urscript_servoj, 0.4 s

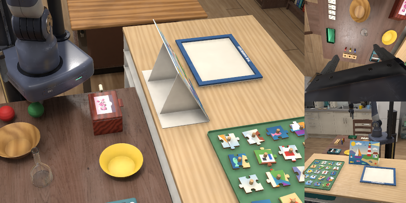R joints 45 17 82 0 81 -45, 347 -287 373, 0 0 -100, 0 100 0, 110. Torso joints 584. Base. Camera 1191 -485 1011, -55 51 -66, 66 75 3
servoj([0.7858, 0.2964, 1.4231, 0.0013, 1.4218, -0.7837])
rq_move(0)
set_torso([0.584])
set_base([0.000, 0.000, 0.0000])

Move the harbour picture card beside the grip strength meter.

servoj([0.7027, 0.1913, 1.5687, 0.0564, 1.3846, -0.6485])
rq_move(117)
set_base([0.000, 0.000, -0.0003])
